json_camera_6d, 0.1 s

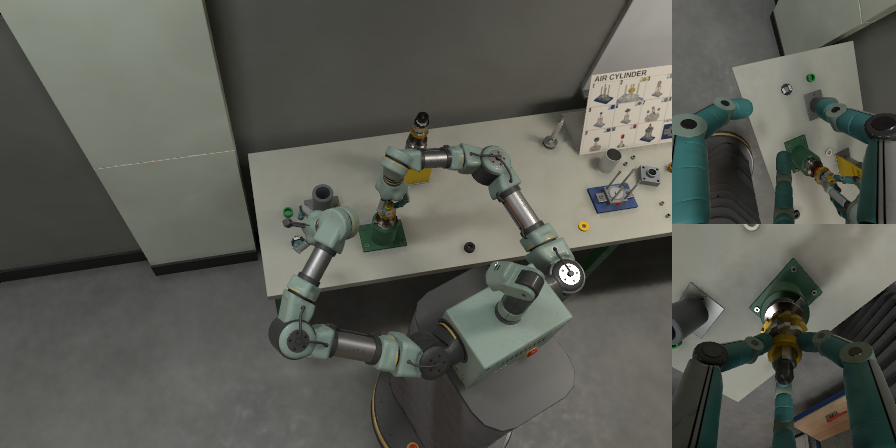R 160 -61 1903, -2 46 89, 42 81 -41, 27, tips 0 -20 146, 19 11 146, -19 11 146. L -77 21 1665, -36 9 93, -37 -93 -5, 68, tips 0 42 146, 37 -21 146, -37 -21 146. Base. Camera 2692, 2 -47 -88
{"right": {"position": [0.160, -0.061, 1.903], "rotation": [0.908, -0.361, 0.214, 0.419, 0.809, -0.412], "gripper": 0.027, "thumb": [0.000, -0.020, 0.146], "index": [0.019, 0.011, 0.146], "middle": [-0.019, 0.011, 0.146]}, "left": {"position": [-0.077, 0.021, 1.665], "rotation": [-0.858, 0.363, -0.362, -0.370, -0.928, -0.053], "gripper": 0.068, "thumb": [0.000, 0.042, 0.146], "index": [0.037, -0.021, 0.146], "middle": [-0.037, -0.021, 0.146]}, "base": [0.000, 0.000, 0.000]}

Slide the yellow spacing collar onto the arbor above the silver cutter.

{"right": {"position": [0.160, -0.066, 1.895], "rotation": [0.907, -0.362, 0.214, 0.420, 0.807, -0.415], "gripper": 0.015, "thumb": [0.000, -0.021, 0.146], "index": [0.020, 0.011, 0.146], "middle": [-0.020, 0.011, 0.146]}, "left": {"position": [-0.084, 0.021, 1.707], "rotation": [-0.857, 0.373, -0.355, -0.388, -0.921, -0.032], "gripper": 0.062, "thumb": [0.000, 0.040, 0.146], "index": [0.035, -0.020, 0.146], "middle": [-0.035, -0.020, 0.146]}, "base": [0.000, 0.000, 0.000]}
